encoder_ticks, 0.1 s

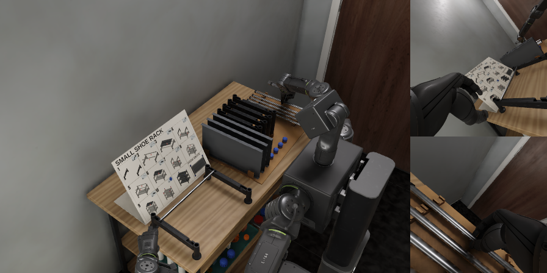R joints 85 60 -118 40 79 -54 82, 516 -682 42, 7 7 -100, 5 -100 -7, 8, tips 13 28 106, 17 48 105, 4 48 105, -8 34 56, -18 33 50. L joints 120 107 -120 91 150 -65 -76, 400 459 202, 30 -46 -83, -60 59 -55, 31, tips 9 -18 104, 17 -61 105, 3 -61 105, -8 -34 56, -18 -33 50. Torso joints 692. Base. Camera -214 1020 1407, 44 -60 -67, -81 -59 0
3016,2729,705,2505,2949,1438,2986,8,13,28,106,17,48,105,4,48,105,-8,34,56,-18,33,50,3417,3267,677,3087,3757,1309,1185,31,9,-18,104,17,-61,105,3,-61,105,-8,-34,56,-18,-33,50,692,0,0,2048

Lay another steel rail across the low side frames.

3073,2757,705,2552,2920,1394,2985,0,13,36,104,17,44,103,4,44,103,-8,34,56,-17,33,50,3417,3267,678,3088,3757,1309,1185,31,9,-17,104,18,-62,106,3,-61,105,-8,-34,56,-17,-33,50,691,0,0,2048
